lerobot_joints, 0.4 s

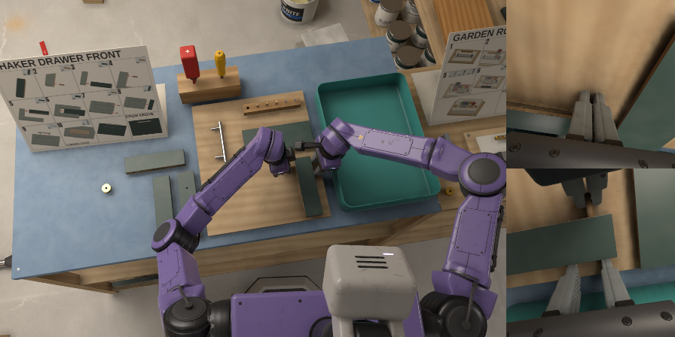R joints 99 27 60 92 85 68 -57, 506 -78 888, -2 14 -99, 99 13 0, 30. L joints 43 19 129 92 18 111 114, 507 17 885, 4 -29 -96, 99 13 0, 6. Torso joints 795. Base. Camera 86 125 2066, 33 -1 -94, -4 -100 0
{"right_j1.pos": 99.0, "right_j2.pos": 27.4, "right_j3.pos": 59.9, "right_j4.pos": 92.5, "right_j5.pos": 84.6, "right_j6.pos": 67.6, "right_j7.pos": -57.4, "right_grip.pos": 32, "left_j1.pos": 42.8, "left_j2.pos": 18.9, "left_j3.pos": 128.9, "left_j4.pos": 91.7, "left_j5.pos": 17.8, "left_j6.pos": 110.5, "left_j7.pos": 113.5, "left_grip.pos": 7, "t1.pos": 795.0, "forward.pos": 0.0, "left.pos": 0.0, "turn_left.pos": 0.0}

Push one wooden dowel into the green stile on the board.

{"right_j1.pos": 98.9, "right_j2.pos": 27.4, "right_j3.pos": 60.0, "right_j4.pos": 92.5, "right_j5.pos": 84.8, "right_j6.pos": 67.5, "right_j7.pos": -57.5, "right_grip.pos": 32, "left_j1.pos": 43.1, "left_j2.pos": 17.8, "left_j3.pos": 128.7, "left_j4.pos": 90.9, "left_j5.pos": 17.7, "left_j6.pos": 110.1, "left_j7.pos": 113.9, "left_grip.pos": 0, "t1.pos": 795.0, "forward.pos": 0.0, "left.pos": 0.0, "turn_left.pos": 0.0}
